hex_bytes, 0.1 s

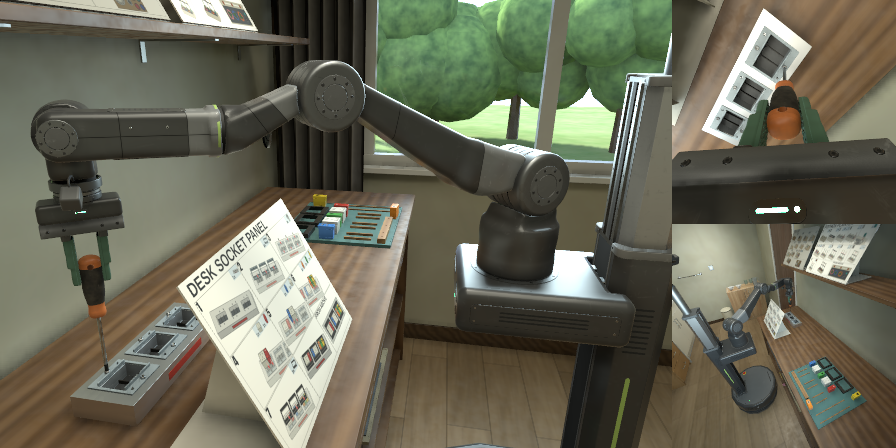R -379 320 710, 0 100 0, -89 0 -46, 31. Base. Camera 541, 0 32 95, 100 0 0

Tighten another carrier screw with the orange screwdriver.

8027FC801802801ACECE1800800800
